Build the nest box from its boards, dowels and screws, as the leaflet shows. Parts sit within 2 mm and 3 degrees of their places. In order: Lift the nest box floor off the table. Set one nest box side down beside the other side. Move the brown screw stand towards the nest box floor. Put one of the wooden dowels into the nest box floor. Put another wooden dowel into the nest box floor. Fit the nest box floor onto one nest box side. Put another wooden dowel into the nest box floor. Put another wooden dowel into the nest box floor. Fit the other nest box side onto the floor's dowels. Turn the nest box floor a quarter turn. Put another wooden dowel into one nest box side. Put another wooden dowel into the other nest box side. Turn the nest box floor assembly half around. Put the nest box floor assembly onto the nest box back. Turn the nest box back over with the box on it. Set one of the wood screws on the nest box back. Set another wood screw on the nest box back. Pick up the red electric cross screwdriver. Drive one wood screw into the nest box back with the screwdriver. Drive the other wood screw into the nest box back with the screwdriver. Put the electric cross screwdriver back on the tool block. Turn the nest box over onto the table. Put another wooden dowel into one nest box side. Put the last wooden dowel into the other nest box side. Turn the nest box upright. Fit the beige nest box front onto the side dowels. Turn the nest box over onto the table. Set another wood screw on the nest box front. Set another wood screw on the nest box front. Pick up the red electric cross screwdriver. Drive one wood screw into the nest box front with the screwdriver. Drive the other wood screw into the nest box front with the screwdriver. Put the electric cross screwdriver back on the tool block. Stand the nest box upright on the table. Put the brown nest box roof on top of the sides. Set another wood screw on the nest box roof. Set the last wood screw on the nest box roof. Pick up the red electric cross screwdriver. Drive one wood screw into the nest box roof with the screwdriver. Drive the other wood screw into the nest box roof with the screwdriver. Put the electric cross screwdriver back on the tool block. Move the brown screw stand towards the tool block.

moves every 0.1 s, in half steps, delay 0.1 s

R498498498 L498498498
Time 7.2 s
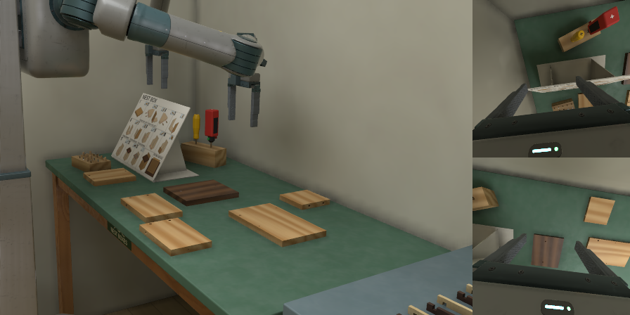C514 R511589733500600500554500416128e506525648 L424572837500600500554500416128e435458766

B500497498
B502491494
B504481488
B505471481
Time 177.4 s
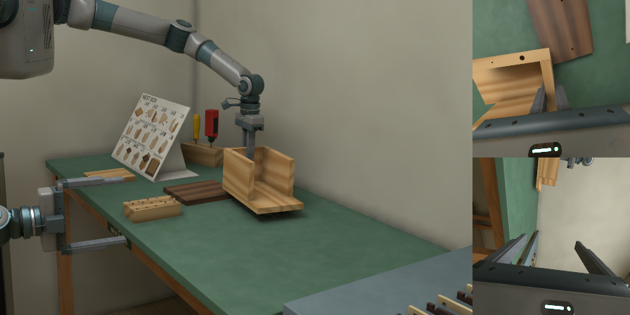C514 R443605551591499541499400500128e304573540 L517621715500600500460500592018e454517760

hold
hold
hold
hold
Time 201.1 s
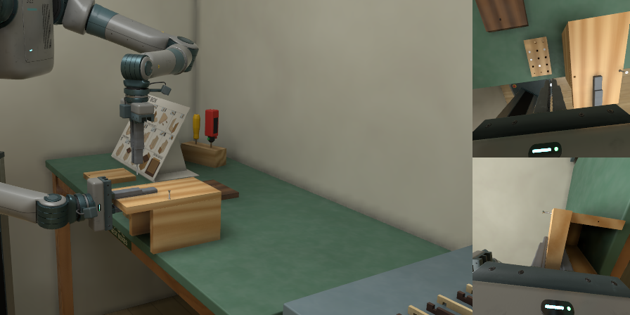C514 R453615610584500554500600500018e316597598 L438599637499600500554501416006e459528719

L545488416
L527524447
L513532477
L505522493
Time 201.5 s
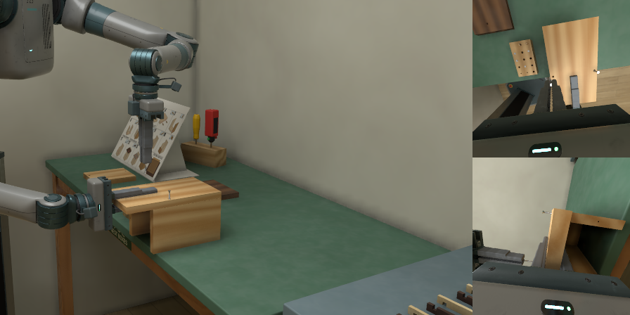C514 R453615610584500554500600500018e316597598 L444598626499600501554501416006e459527710

hold
hold
hold
hold
L498512502e500500498
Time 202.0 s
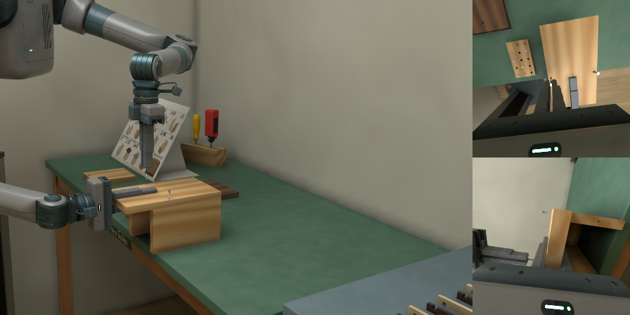C514 R453615610584500554500600500018e316597598 L445600625500600500554500416006e458528709

L498524502500500498500
L498534502
L496534501
L497534503
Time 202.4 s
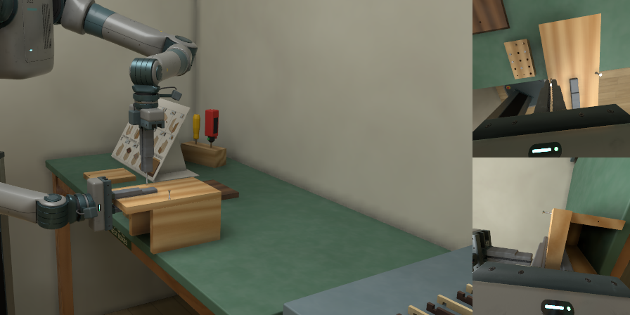C514 R453615610584500554500600500018e316597598 L445605625500600500554500416006e457530709

L496530501
L496522501
hold
hold
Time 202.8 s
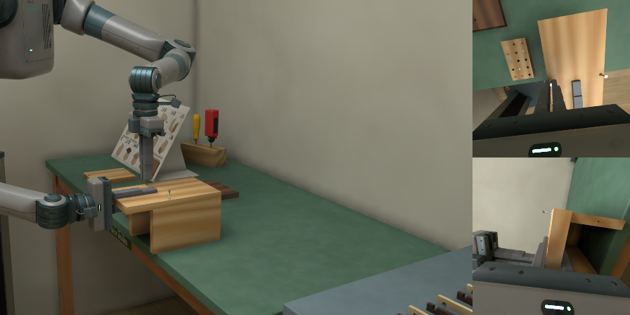C514 R453615610584500554500600500018e316597598 L445609625500600500554500416006e457532709

L498500502
hold
hold
L498500502500500500514
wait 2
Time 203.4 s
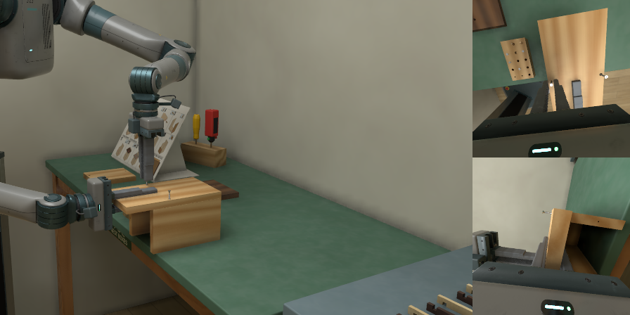C514 R453615610584500554500600500018e316597598 L445609625500600500553500416020e456533709

hold
L498484502500498500500
L499460504500496500500
L502432516502488502500
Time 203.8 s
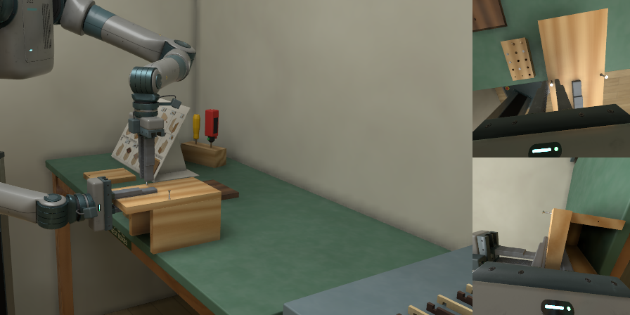C514 R453615610584500554500600500018e316597598 L445607626500600500554500416020e457532709

L504408536502478502500e519452531
L511398567505468503500e521446559
L516398599505462503500e520444590
L521406622505458505506e513450616
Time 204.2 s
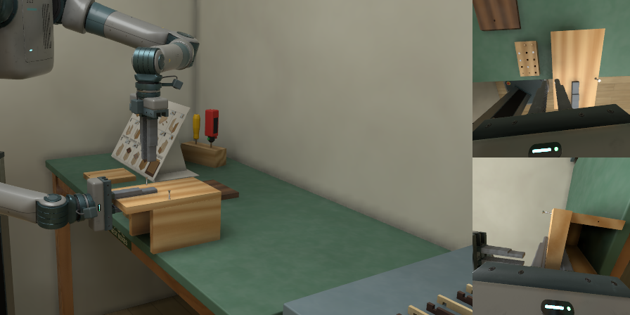C514 R453615610584500554500600500018e316597598 L446593634499600501566502425020e460524717

L522418638505458505500e506450628
L524428646505458505505
L525436650505458503500
L526444654507460503504
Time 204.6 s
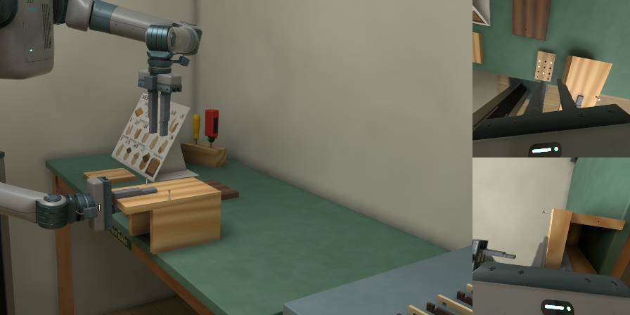C514 R453615610584500554500600500018e316597597 L451580656496600503582505443031e460516739

L526450656507460503500
L527456658507462503503
L527460658507462503500
L527462658507462503503
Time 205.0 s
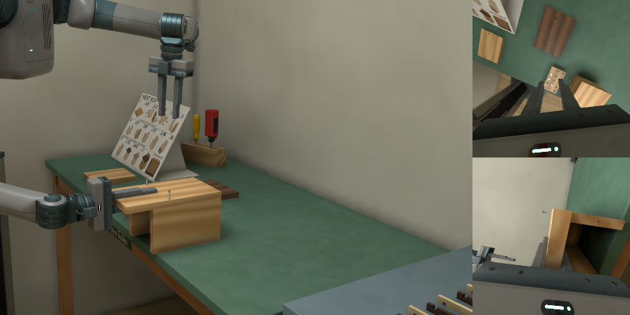C514 R453615610584500554500600500018e316597597 L455574678494600505591507459038e456512757

L527464658509462502500e434462629
L527468660509462502503
L527472660509462502500
L527476660509462502503
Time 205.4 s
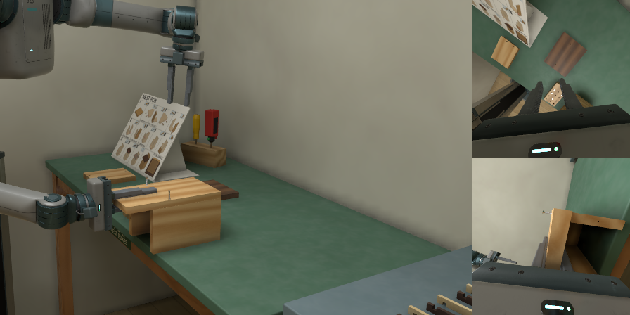C514 R453615610584500554500600500018e316597598 L460568707491599507598510483044e442506784

L527478660508462500500
L527480660508462500503
L527482660508462500500
L527486660508462500500e419478571
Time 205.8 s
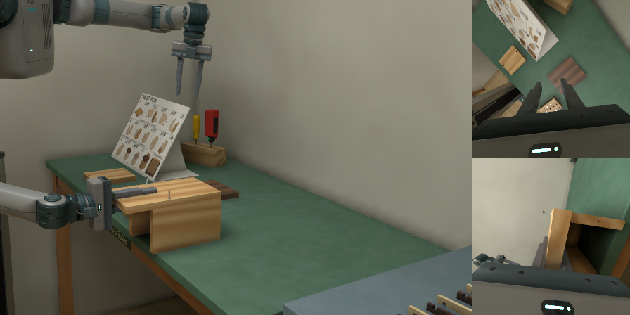C514 R453615611584500554500600500018e316597598 L465565733489599509599511505050e428502799

R498496500 L527488660510462500500
L527492660510462500505
L527496660510462500500
L529500659510462500503
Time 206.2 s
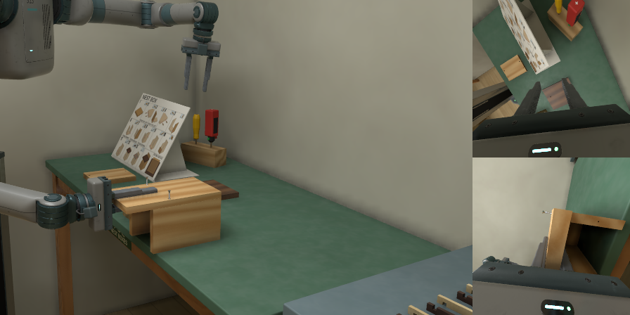C514 R453615611584500554500600500018e316597598 L470564759486599510596511526055e416500809

L528504662512460497500
L527510660512460497503
L527516660512460497500e471498517
L528526656514458497503e484496510
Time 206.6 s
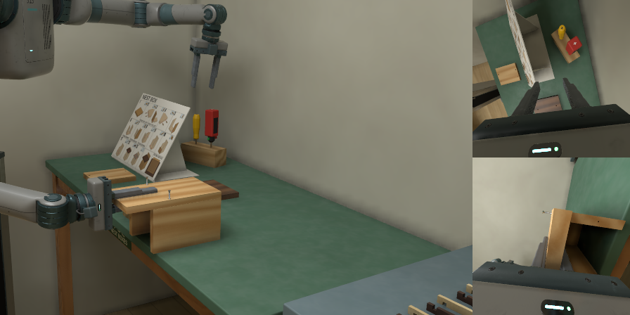C514 R453615611584500554500600500018e316597598 L475565786484598512588509547061e409500813

Re503500505 L528538654514456497500
L525554640516456497500
L521570622514456497500
L516580591514462497500
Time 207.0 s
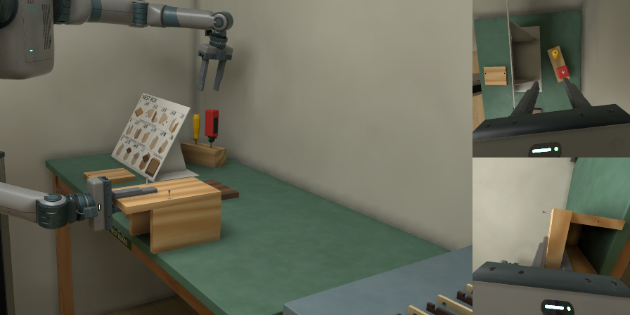C514 R453615611584500554500600500018e316597598 L480573809481597514573504568064e408500813

L508580556510472498500
L506562525508484498500
L502538508
hold
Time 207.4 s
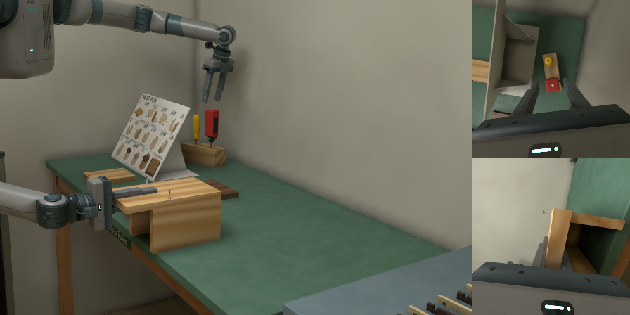C514 R453615611584500554500600500018e316597597 L481584817479597516564501577064e410503812

L499504496502500498500
L497498497
hold
hold
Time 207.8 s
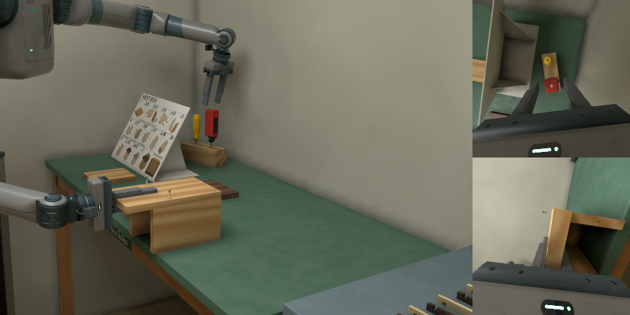C514 R453615611584500554500600500018e316597598 L481585817480597516564500577064e410504811

L497526497
L497554497
L497580497
L497588497
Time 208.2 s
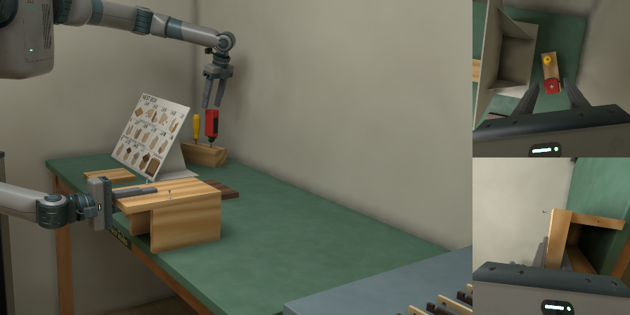C514 R453615611584500554500600500018e316597598 L481592817480597516564500577064e411507811

L497590497
L498588498
L498574498
L498558498
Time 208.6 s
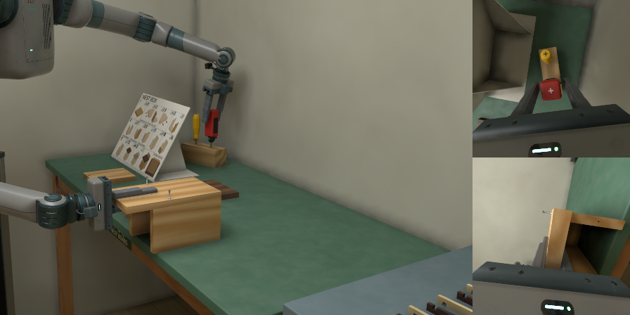C514 R453615611584500554500600500018e316597597 L481607816480597516564500577064e414513808

L498534498
L497516497
hold
hold
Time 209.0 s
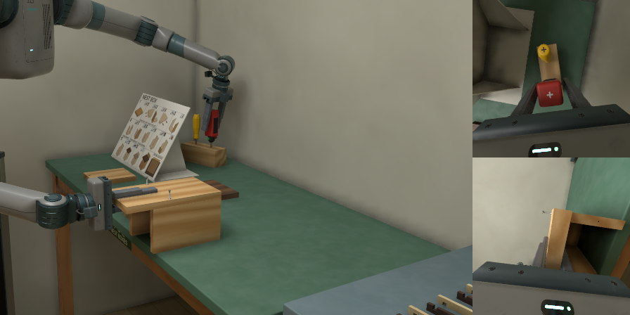C514 R453615611584500554500600500018e316597597 L481611816480597516564500577064e415515807

hold
L498496498502500500460
L498496498502500500460
L498496498500500500460
L498496498500500498490
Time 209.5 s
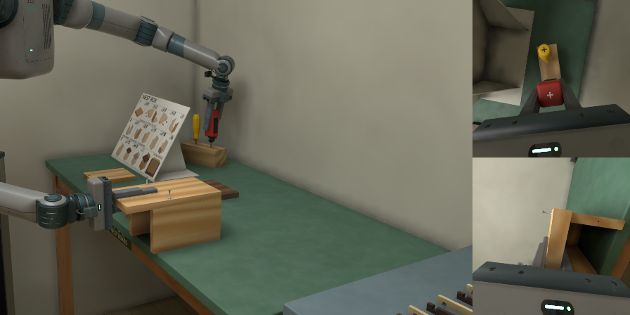C514 R453615611584500554500600500018e316597597 L481611816480597517564500577042e415515807

L498496498500500498490
L498496498502500498490
hold
L500496498502500500500
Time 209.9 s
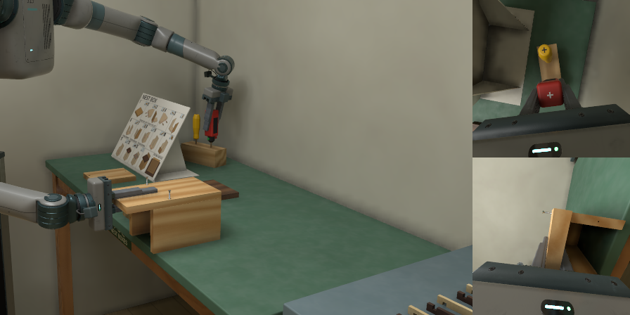C514 R453615611584500554500600500018e316597597 L481612816480597516564500577042e414515807

hold
hold
hold
hold
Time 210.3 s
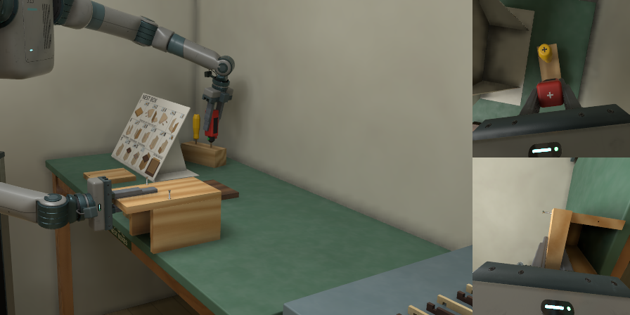C514 R453615611584500554500600500018e316597597 L481611816480597517564500577042e415515807

hold
L498468500
L498438500
L498410500
L497396497e487454517
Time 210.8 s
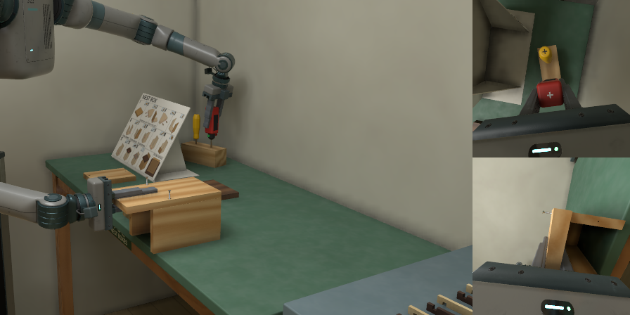C514 R453615611584500554500600500018e316597597 L481605817480597517564500577042e413513809

L498396492500504498500
L496400482498510500500
L493412450496522499500
L493424411494534499500
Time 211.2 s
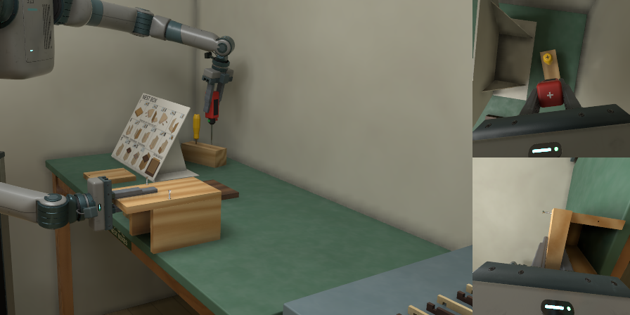C514 R453615611584500554500600500018e316597597 L481589814482597517568500574042e410506812

L490436373491544498500
L487444349491546498500
L484452336494544499500e520490489
L483460330494542499500e535496480
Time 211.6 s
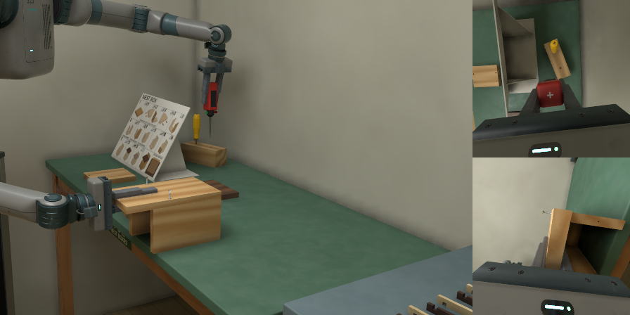C514 R453615611584500554500600500018e316597597 L479580793488598517583501555042e409504812

L484462327494540499500e543498474
L484466325494538499500e554502466
L484468325496538499500e564502457
L484470325496538499500e574504447
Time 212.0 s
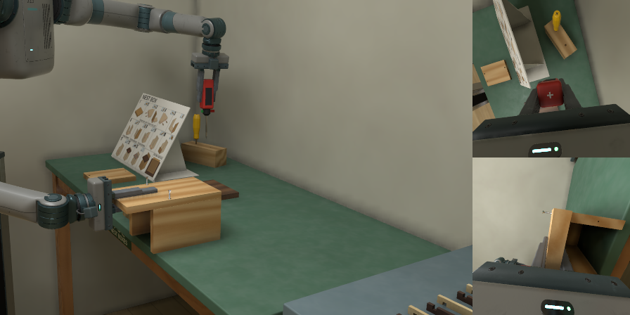C514 R453615611584500554500600500018e316597597 L478576769492598517592501538042e414503809

L484470325496536499500e579504440
L484472325496536499500e586504428
L484474325498536498500e592502416
L484474325498536498500
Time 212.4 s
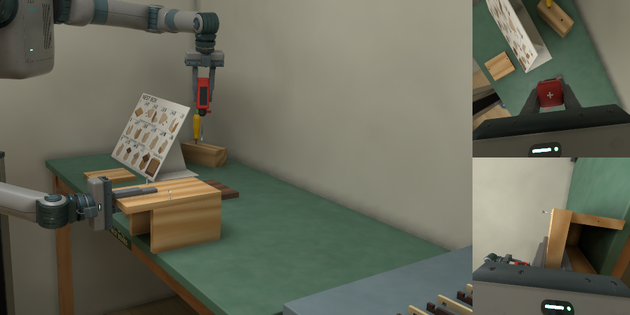C514 R453615611584500554500600500018e316597597 L475571738496599516599501516042e430504797

L484474325498536498500
L482476326498536498500
L484478325499536496500
L482478326499536496500
